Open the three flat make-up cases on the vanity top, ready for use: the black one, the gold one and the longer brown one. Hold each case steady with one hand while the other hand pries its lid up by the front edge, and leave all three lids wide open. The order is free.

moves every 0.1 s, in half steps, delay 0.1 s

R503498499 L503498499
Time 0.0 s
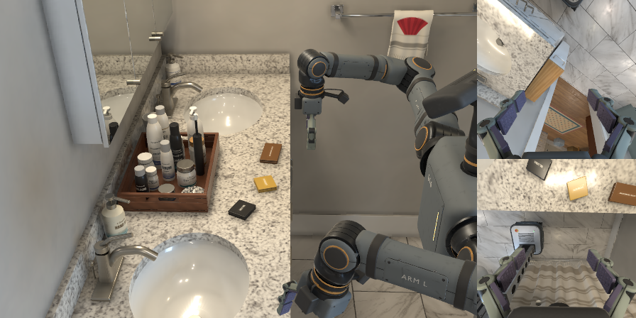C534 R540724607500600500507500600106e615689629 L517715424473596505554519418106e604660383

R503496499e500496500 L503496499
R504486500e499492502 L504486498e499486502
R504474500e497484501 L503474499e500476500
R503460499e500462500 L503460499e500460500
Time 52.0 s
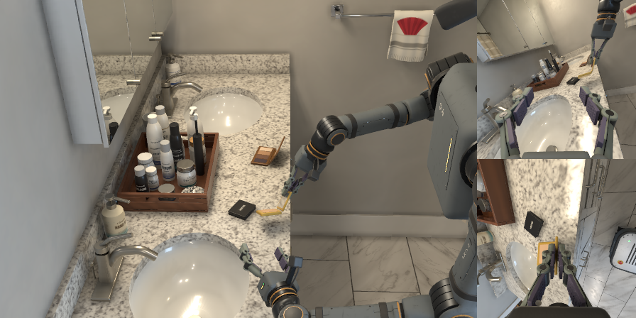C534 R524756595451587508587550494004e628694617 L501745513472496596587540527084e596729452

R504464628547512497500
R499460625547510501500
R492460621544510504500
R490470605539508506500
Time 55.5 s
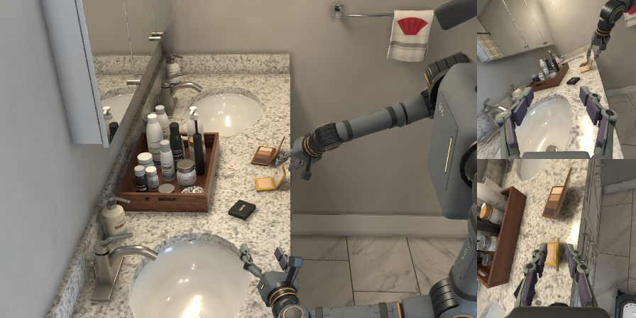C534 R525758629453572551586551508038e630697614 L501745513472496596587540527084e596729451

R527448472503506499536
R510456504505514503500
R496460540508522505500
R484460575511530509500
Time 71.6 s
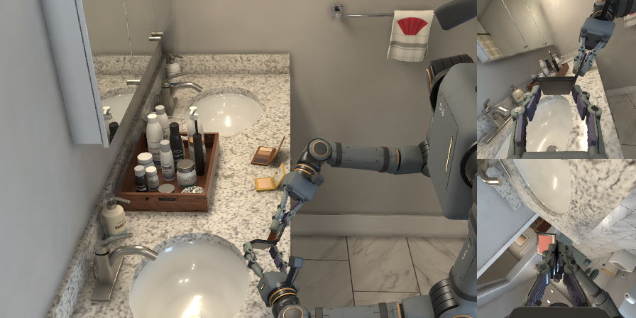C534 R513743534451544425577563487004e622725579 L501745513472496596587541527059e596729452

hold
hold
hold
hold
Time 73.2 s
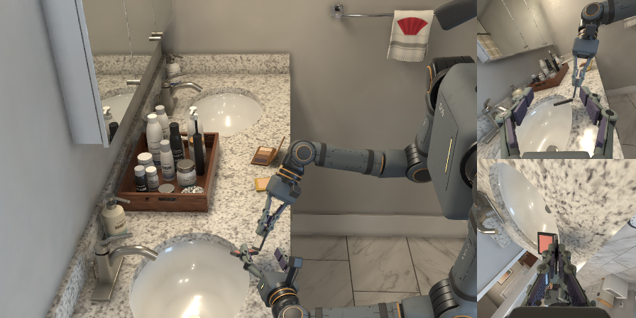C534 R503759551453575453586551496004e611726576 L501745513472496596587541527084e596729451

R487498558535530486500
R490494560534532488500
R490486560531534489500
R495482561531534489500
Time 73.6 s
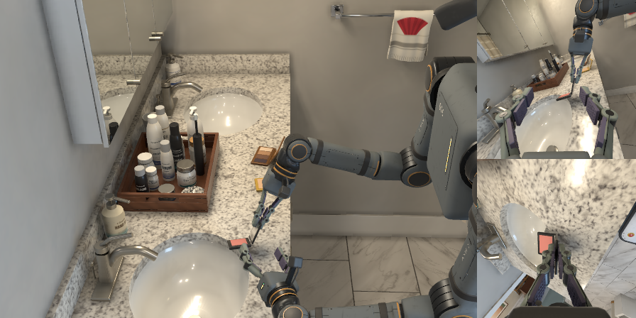C534 R501759561454586477589545491004e607727572 L501745513472496596587541527084e596729451

R497476562530536490500
R499472561529538492500
R502468560527540495500
R503466559525540497500
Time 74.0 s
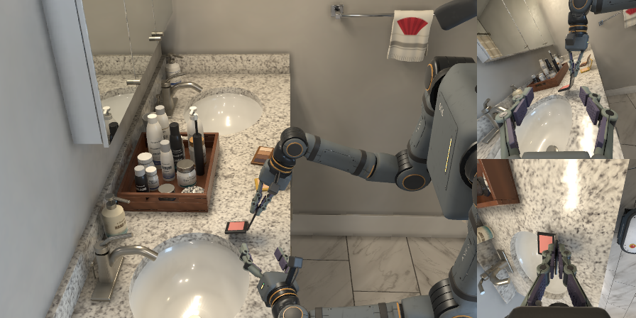C534 R500756572457590502588542479004e603727569 L501745513472496596587541527084e596729452

R507466556525540497500
R508468555524542499500
R510472551523540501500
R513478546521538501500
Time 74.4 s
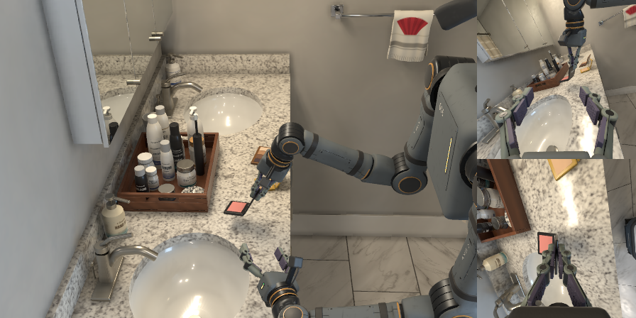C534 R501750583462589527581545463004e599728564 L501745513472496596587541527084e596729452

R511494538518530502500
R509514527513522501500
R506540516509514501500
R505560508
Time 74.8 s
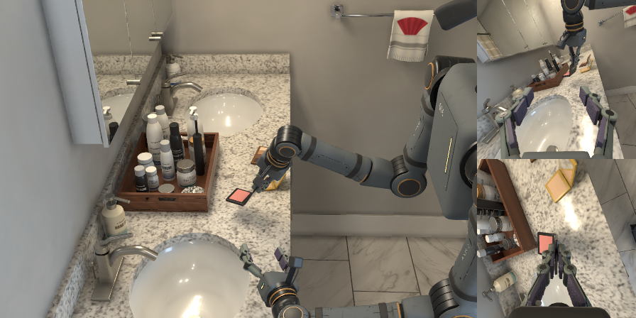C534 R502752589467586539575549455004e599728562 L501745513472496596587541527084e596729452

R506566502
R507556497
R507540497
R505528496
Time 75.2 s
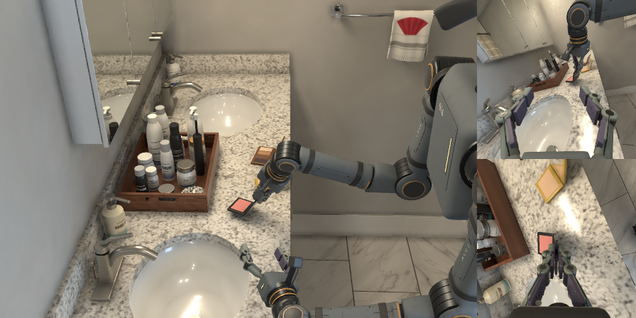C534 R503762589468585540574550455004e601728560 L501745513472496596587541527084e596729451

R504518498
hold
R503500499500500500528
R503498499
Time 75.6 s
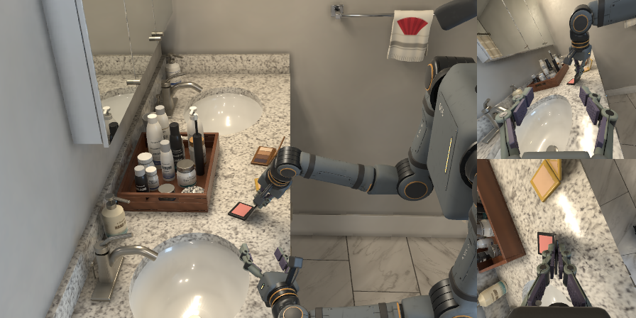C534 R503765589467585540574550455004e602728560 L501745513473496596587541527084e596729451

hold
hold
hold
hold
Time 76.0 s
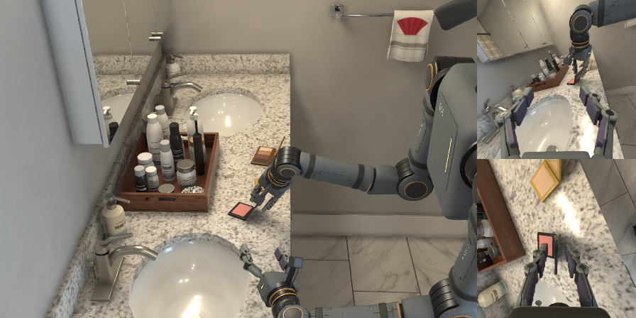C534 R503765589468586540574549455034e602728560 L501745513473496596587541527084e596729451

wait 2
R508482491 L506486480500498500522
R513464482 L508474460
R519442474 L514456440
R523426472500500500540 L519446432
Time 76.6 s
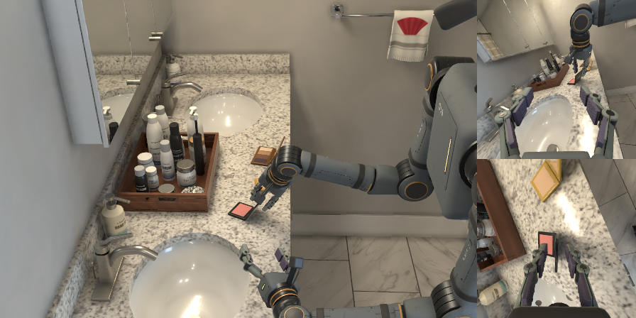C534 R504762588467586540574549455034e602729559 L502743511472496596587541527088e598729449

R520408472500500500540 L522446438
R517398477500500500540 L523452453502502501500
R513398482500500500540 L517468473
R516408486500500500540
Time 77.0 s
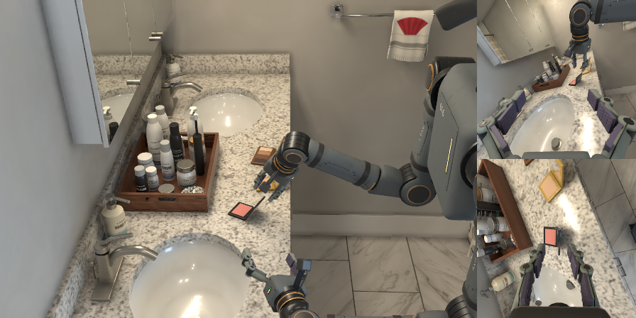C534 R507746583467585540574550455054e600728553 L505734499472496596587541527106e602729439

R516424489500502500540
R514440492500502500532
R510462495
hold
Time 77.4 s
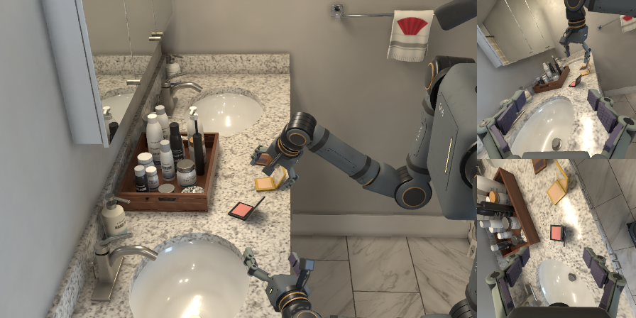C534 R509735581467585540574550455101e598728550 L506733499472496596587541527106e602729438

hold
hold
hold
hold
hold
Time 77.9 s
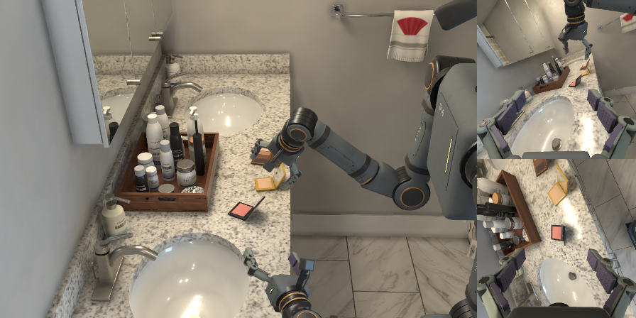C534 R510732580467585540574550454106e597727549 L506733499472495596587541527106e602729438

R502500501
hold
hold
hold
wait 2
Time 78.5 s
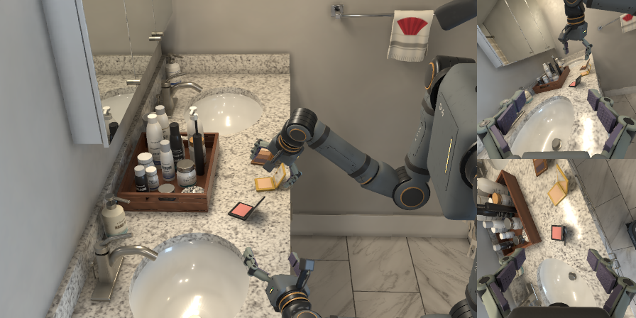C534 R510733581467585540574550454106e597727550 L506733499472495596587541527106e602729438

hold
hold
hold
hold
